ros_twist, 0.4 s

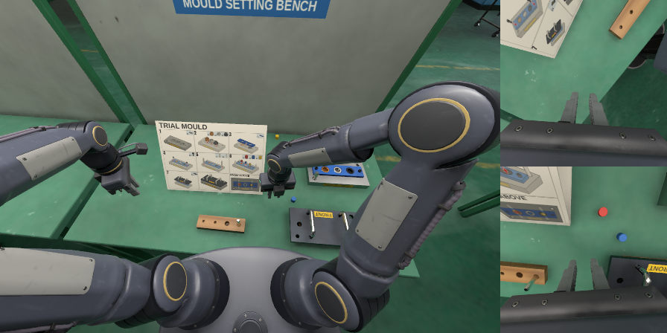R 356 -88 115, 1 0 -100, 10 -100 0, 23. L 324 360 221, 0 0 -100, -92 -38 0, 18. Base. Head 0 54. Camera 45 1 730, 58 0 -81, 0 -100 0

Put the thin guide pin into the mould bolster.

right_twist: {linear: {x: -0.139, y: 0.228, z: -0.001}, angular: {x: -0.01, y: -0.01, z: -0.34}}
right_gripper: {position: 0.023}
left_twist: {linear: {x: 0.000, y: 0.001, z: 0.000}, angular: {x: 0.00, y: 0.00, z: 0.00}}
left_gripper: {position: 0.018}
cmd_vel: {linear: {x: 0.000, y: 0.000}, angular: {z: 0.000}}
head: {pan: 0.00, tilt: 0.00}
